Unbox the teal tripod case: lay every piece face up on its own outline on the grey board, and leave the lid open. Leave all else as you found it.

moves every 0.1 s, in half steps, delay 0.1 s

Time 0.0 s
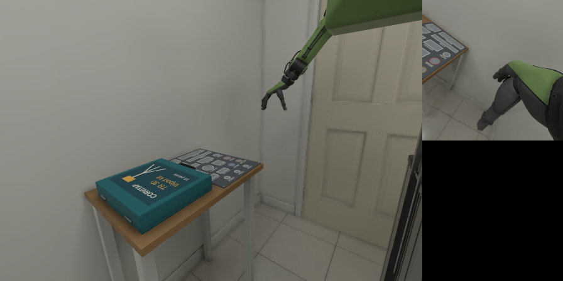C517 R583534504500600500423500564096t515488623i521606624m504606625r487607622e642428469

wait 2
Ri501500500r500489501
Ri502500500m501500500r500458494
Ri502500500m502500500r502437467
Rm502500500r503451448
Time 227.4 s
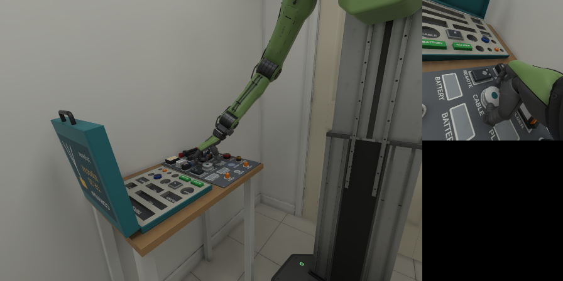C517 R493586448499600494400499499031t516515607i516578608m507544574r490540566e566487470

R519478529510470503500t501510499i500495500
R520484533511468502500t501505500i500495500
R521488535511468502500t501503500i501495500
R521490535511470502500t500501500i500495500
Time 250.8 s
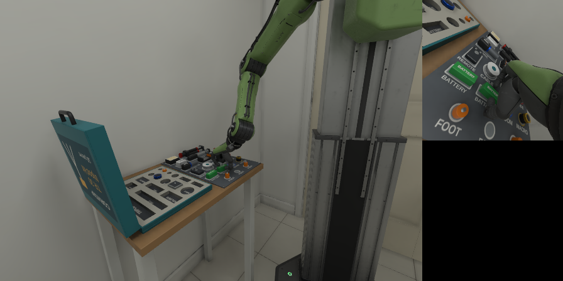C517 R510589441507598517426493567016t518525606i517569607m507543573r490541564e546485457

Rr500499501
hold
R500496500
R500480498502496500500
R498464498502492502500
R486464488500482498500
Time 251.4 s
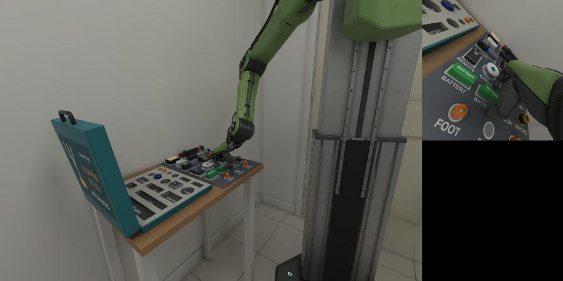C517 R510587441506598518426493567016t517525606i517569607m507543574r490540566e545484457

R473474478499472494500t499496500i499504500
R464486472499466492500t498491501i498509500
R462494472500464490500i499508500
R460496470500464490500
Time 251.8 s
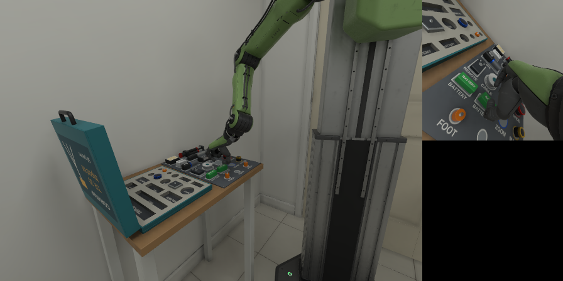C517 R505581437506598519415496552022t516521607i517573608m507543574r490540566e539477459

R460498470499464492500t501498500
R460498470497464491500
R460500470497464491500
R460500470499464494500
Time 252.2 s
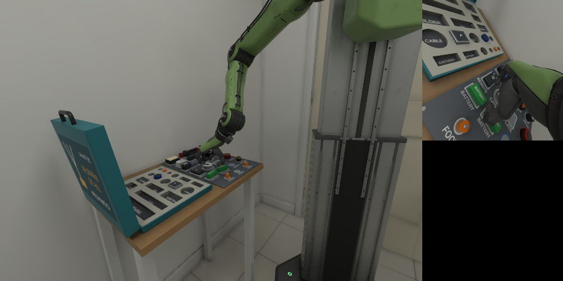C517 R497581431508598520404502528029t516516607i516577608m507543574r490540566e533474456

R460498470499464494500
R460498468499464494500t499500500
R460498470499464496500
R460500470497464495500
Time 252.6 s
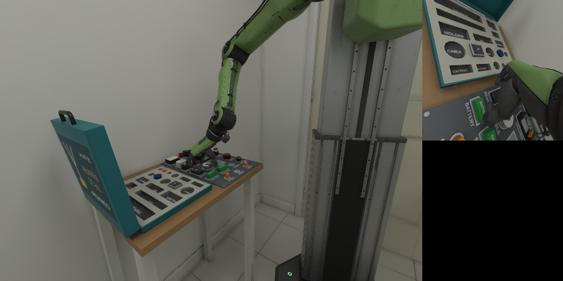C517 R488581425507597521400507501029t516516607i516577608m507543574r490540566e527472454

R460500470497464495500
R462500468496464497500
R462498468498464498500
R462498470498464500500
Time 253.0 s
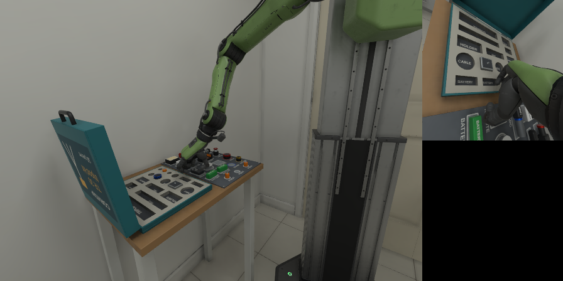C517 R480581419505598521404510475029t516516607i516577608m507543574r490540566e523470451

R462500470496464501500
R462500470494464501500
R462500472493464503500
R462502472493464505500
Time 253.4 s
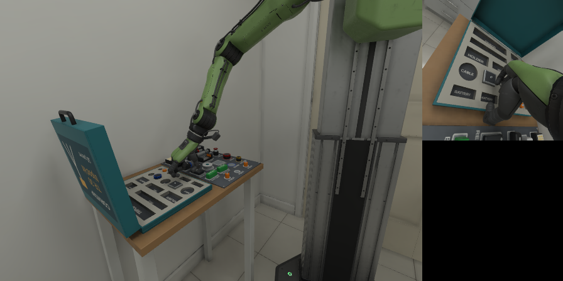C517 R472581412499598519414509450029t516516607i516577608m507543574r490540566e521471448

R466504473493466507500
R471508475493470509500
R477510480495476509500
R485508490495486505500
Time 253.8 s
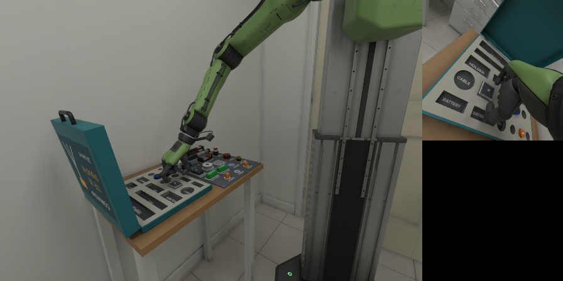C517 R465582407491599513429502430029t516516607i516578608m507543574r490540566e521475445

R495504495
hold
hold
R502512498500500502500
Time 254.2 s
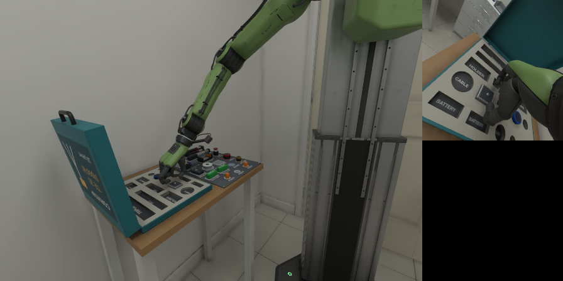C517 R463583405487599510433499425029t516516607i516578608m507543574r490540566e522478444

R504524499
R504524499498500502500
R502516498500502502500
R500510498500500502500
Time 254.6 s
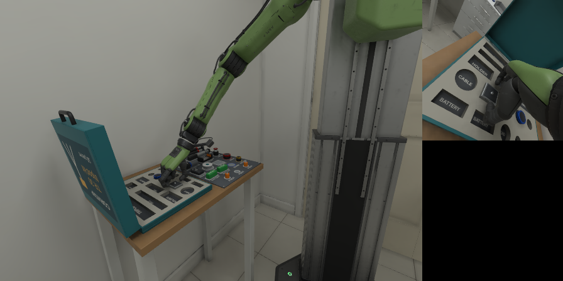C517 R463586405486599509433497426029t516516607i516578608m507543574r490540566e524483443

R500508500
hold
hold
R498504500t501505499i500496500
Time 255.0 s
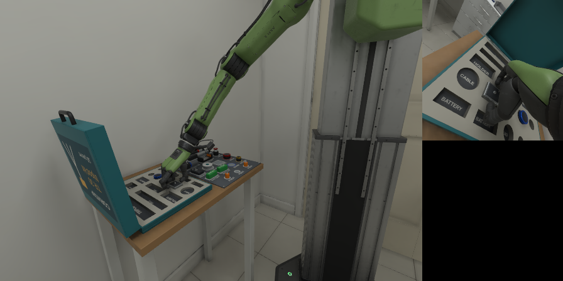C517 R464588405485598509433497425029t515516607i516578608m507543574r490540566e525484442

Rt501506499i500495500
Ri500495500
Ri501495500
Rt500498500i500495500
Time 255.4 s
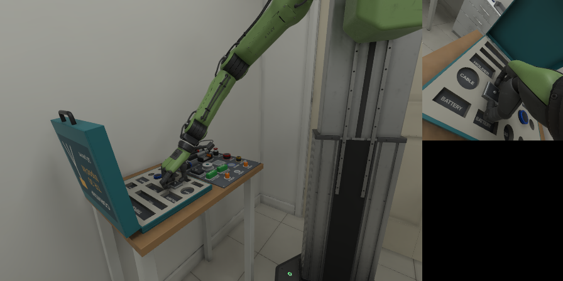C517 R463588405485598509433496425022t516521606i516573607m507543574r490540566e525485442

Ri500495500
Rt501500500i500499499
Rt501505499i501496498m500500498r500500498
R502502502t501509498i501493497m500500497r500500497
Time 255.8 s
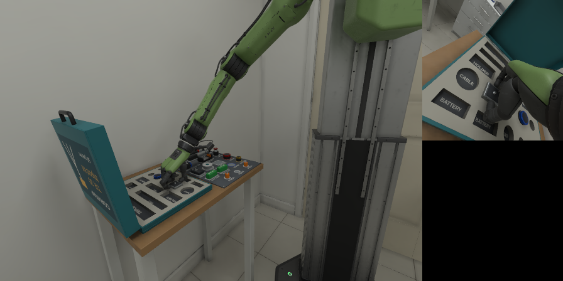C517 R463588404485598509433496426022t516520606i517570607m507543574r490540566e525485442

Rt501509498i502492497m500500497r500500497
Rt501510498i502490497m500500497r500500497
Rm500500497r500500497
Rm500500497r500500497
